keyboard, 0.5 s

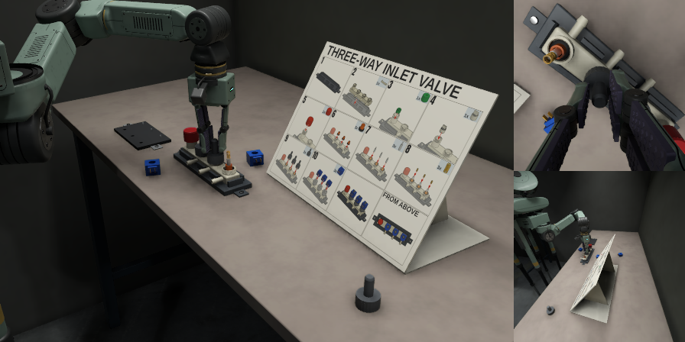R -100 460 1097, 0 100 0, -96 0 29, 20. Base. Camera 1391, -1 44 90, 100 2 0

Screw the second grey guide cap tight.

> r1 w1 q59
